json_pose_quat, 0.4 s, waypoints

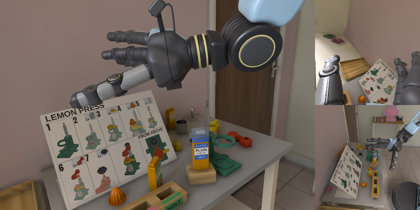R 498 400 405, 35 93 -13, 90 -29 31, 152, tips 0 -93 176, 30 120 160, 0 90 178, -30 120 160. Base. Camera 80 383 456, 93 -21 -30, -24 -97 -8
{"arm": {"position": [0.498, 0.400, 0.405], "rotation": [0.286, -0.542, -0.521, -0.595], "gripper": 0.152, "thumb": [0.000, -0.093, 0.176], "index": [0.030, 0.120, 0.160], "middle": [0.000, 0.090, 0.178], "ring": [-0.030, 0.120, 0.160]}, "base": [0.000, 0.000, 0.000]}

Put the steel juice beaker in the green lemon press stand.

{"arm": {"position": [0.511, 0.389, 0.402], "rotation": [0.266, -0.558, -0.512, -0.597], "gripper": 0.149, "thumb": [0.000, -0.086, 0.176], "index": [0.030, 0.124, 0.157], "middle": [0.000, 0.084, 0.178], "ring": [-0.030, 0.124, 0.157]}}
